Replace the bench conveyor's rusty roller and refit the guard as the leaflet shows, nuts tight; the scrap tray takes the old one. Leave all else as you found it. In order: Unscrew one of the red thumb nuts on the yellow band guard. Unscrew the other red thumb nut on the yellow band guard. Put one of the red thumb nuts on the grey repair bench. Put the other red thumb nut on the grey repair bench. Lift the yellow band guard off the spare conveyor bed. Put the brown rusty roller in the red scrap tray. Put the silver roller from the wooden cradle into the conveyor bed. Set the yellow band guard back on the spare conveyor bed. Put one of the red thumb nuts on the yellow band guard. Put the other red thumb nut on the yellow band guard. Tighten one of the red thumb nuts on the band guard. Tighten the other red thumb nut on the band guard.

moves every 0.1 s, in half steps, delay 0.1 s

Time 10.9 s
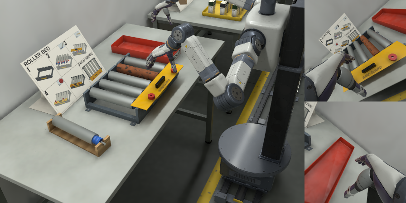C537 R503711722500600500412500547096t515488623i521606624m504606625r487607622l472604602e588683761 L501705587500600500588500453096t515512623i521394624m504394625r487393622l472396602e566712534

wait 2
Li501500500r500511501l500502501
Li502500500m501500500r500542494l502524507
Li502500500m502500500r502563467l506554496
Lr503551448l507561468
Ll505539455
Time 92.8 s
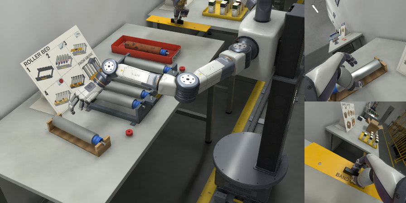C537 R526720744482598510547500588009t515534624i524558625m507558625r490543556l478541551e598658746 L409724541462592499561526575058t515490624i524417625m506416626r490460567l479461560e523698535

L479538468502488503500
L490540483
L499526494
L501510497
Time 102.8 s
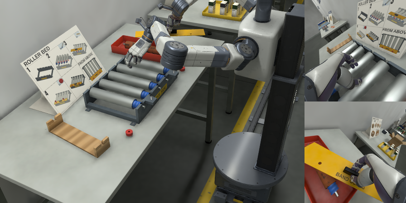C537 R512720706480598499493500600009t515534624i525558625m507558625r490543556l478541551e585657731 L464721627483597514575504566041t515481624i524425626m506425625r490460566l479461560e514675556

R466500413503462501500 L487492485495536499500
R468500417502464499500t501515495i498493498e475498457 L485492486493536500500
R469498423502468499500 L484492484493536500500
R476498438503472501500 L484492484492536498500e518506467
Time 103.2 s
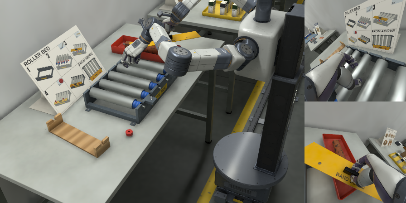C537 R506721690481598496469498595009t515534624i524558625m507558625r490543556l478541551e581657725 L462719624487598513588505546042t515482624i524425626m506425625r490460566l479461560e516677550

R484500456501480502500e483514487 L483490482494536497500
R492498479500490500500 L484492484495536499500
L485492486495536499500
R500498500 L484492484493536500500
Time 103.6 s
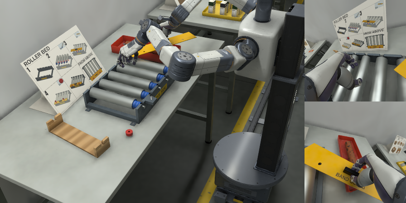C537 R502721680482598494455497589009t515534624i524558625m507558625r490543556l478541551e577659720 L458718621492599511598505520042t515482624i524425626m506425625r490460566l479461560e520679543

L483492482493536500500
L483492482495536499500
L483494482494536497500
L484492484492536498500
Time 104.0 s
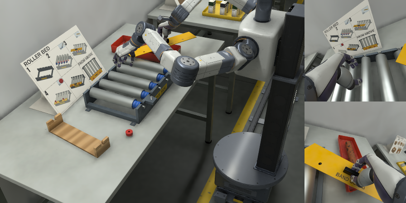C537 R502721680482598494455497589009t515534624i524558625m507558625r490543556l478541551e577659720 L455716617496600507600505493042t515482624i524425626m506425625r490460566l479461560e522682539

L484492484493536500500
L485492486495536499500
L487494485495534499500
L489494488495526499500
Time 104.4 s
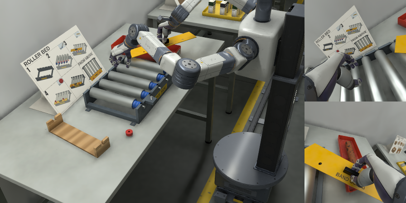C537 R502721680482598494455497589009t515534624i524558625m507558625r490543556l478541551e577659720 L451715613499600503594502467042t515482624i524425626m506425625r490460566l479461560e523683538

L492496491497518499500
L495498496497510499500
hold
hold
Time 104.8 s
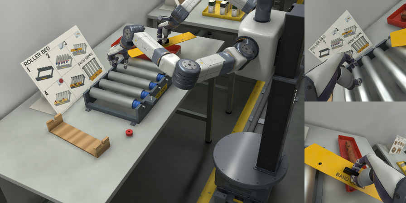C537 R502721680482598494455497589009t515534624i524558625m507558625r490543556l478541551e577659720 L449714611500600500588500453042t515482624i524425626m506425625r490460566l479461560e523683538

hold
B500500503
B500500512
B500500525
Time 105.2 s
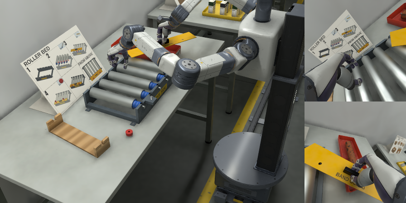C537 R501721679482598494454497589009t515534624i524558625m507558625r490543556l478541551e576659719 L450714610500600500589500454042t515482624i524425626m506425625r490460566l479461560e524683536

B500500538
B500500550
B500500559
B500500566
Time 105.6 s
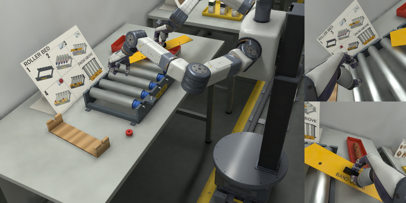C537 R496721662483598492443497582009t515534624i524558625m507558625r490543556l478541551e563659710 L454714587500600500594500466042t515482624i524425626m506425625r490460566l479461560e539683522

B500500570
B500500574
R502498499 B500500573
B500500571
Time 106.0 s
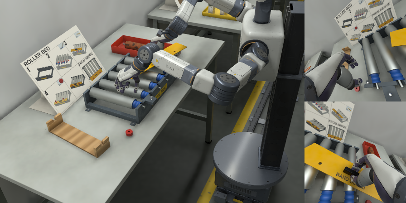C537 R492721631485598488427497568009t515534624i524558625m507558625r490543556l478541551e548659693 L467714549500600500599500487042t515482624i524425626m506425625r490460566l479461560e566683504

B500500565
R501498502498500501500 L501498502500500500500 B500500559
B500500549
B500500537
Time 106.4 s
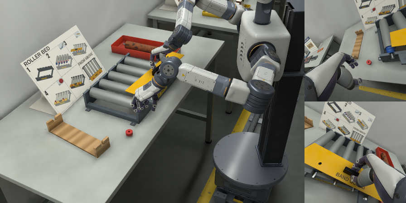C537 R495721604488598485415497553009t515534624i524558625m507558625r490543556l478541551e538659677 L486714519500600500600500506042t515482624i524425626m506425625r490460566l479461560e590684494

B500500525
R499498503 B500500512
hold
Rt500514495
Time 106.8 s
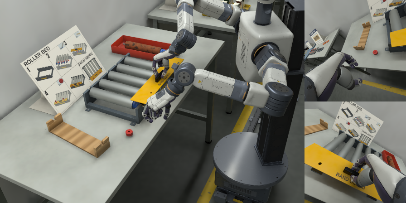C537 R497721596489598485412497547009t515534624i524558625m507558625r490543556l478541551e535659673 L494714510500600500599500513042t515482624i524425626m506425625r490460566l479461560e596683492

hold
hold
hold
R502500499
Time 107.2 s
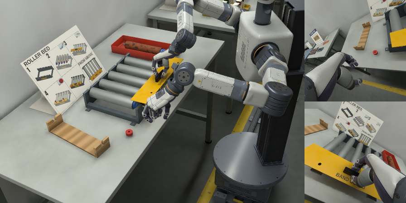C537 R497721596489598484412497547009t515534624i524558625m507558625r490543556l478541551e535659673 L494714510500600500599500513042t515482624i524425626m506425625r490460566l479461560e596683492

R502504499499500503500e493512500
R501508497500498504500e489520502
R501508497e489522502
R501508497e491520501
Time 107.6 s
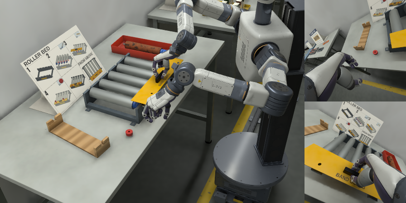C537 R497722596487598484412496546009t515534624i524558625m507558625r490543556l478541551e534663673 L494714510500600500599500513042t515482624i524425626m506425625r490460566l479461560e596683492

R502508499499500503500e491518501
R502508499e491520501
R500508500e492520502
R500510500e494516501
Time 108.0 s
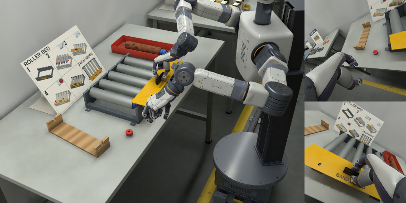C537 R497724595486598484412495546009t515534624i524558625m507558625r490543556l478541551e532666673 L494714510500600500599500513042t515482624i524425626m506425625r490460566l479461560e596683492

R500508500
R502508499
R502512499
R502514499
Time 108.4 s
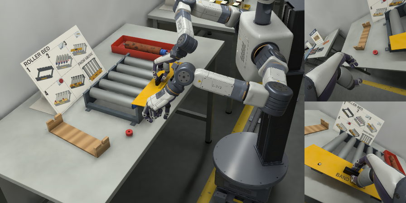C537 R497726595486598484412495547009t515535623i524559626m507559625r490543556l478541551e531668673 L494714510500600500599500513042t515482624i524425626m506425625r490460566l479461560e596683492

R502496499t501511497i498490497
hold
hold
Rt501514496i499493497
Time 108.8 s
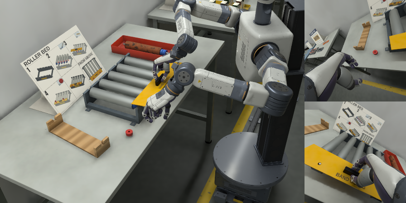C537 R497726595486598484412495546009t515534624i524558626m507558625r490543556l478541551e531668673 L494714510500600500599500513042t515482624i524425626m506425625r490460566l479461560e596683492

hold
hold
R501488502
R501482502
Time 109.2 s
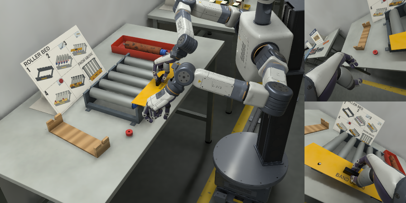C537 R497726595486598484412495546009t515533624i524558625m507558625r490543556l478541551e531668673 L494714510500600500599500513042t515482624i524425626m506425625r490460566l479461560e596683492

R500478500
R500480500
R500486500
R500494500
